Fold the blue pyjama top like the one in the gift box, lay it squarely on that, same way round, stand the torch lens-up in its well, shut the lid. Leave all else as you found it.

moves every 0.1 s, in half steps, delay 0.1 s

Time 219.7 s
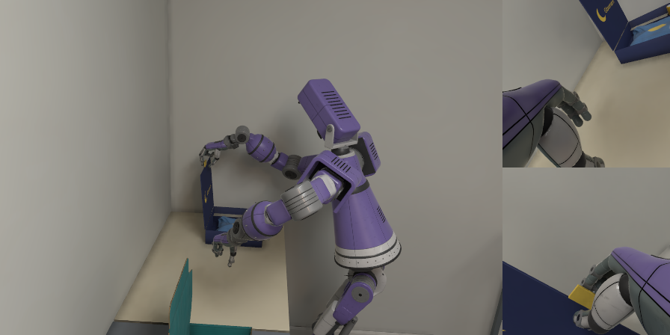C519 R461660740468595506407468517018t515531625i524563626m506563625r490540566e563661736 L487706604491599511561515422054t515488624i523419625m506419625r490459566e543617534

R526500498501500504500
R528502498501500504500
R528502498
R530502499501500504500
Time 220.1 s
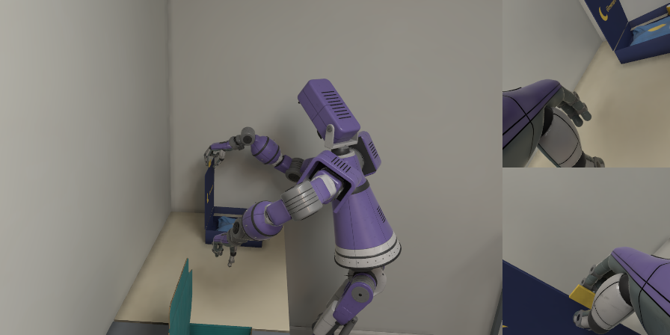C519 R468661739465594507408465517018t515531625i524563626m506563625r490540566e569666739 L487706604491599511561515422054t515488624i523419625m506419625r490459566e543617534

R532502497
R534504497501500504500
R534506497501498504500
R534508499501500504500
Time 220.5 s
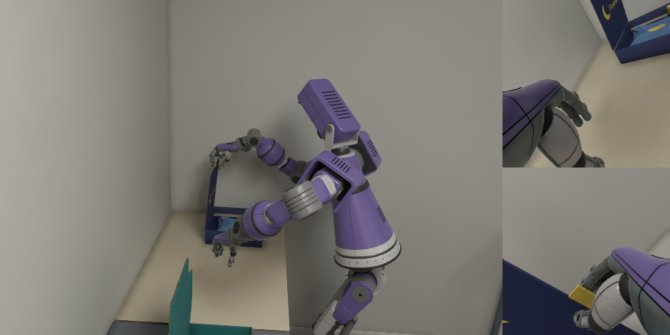C519 R474661738462592507409462517018t515531625i524563626m506563625r490540566e575670741 L487706604491599511561515422054t515488624i523419625m506419625r490459566e543617534

R534508499501500506500
R536508498501500506500
R536508496501500506500
R534510497501500506500e538516512
